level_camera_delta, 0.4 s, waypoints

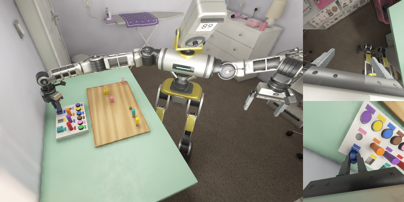R -551 704 707, 0 100 0, 92 0 -38, 20. L 488 484 495, 0 100 0, -95 0 30, 110. Base. Camera 781, 2 67 74, 100 -3 0

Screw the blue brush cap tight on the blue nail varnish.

R499501499500500500515 L500500500 B500500500
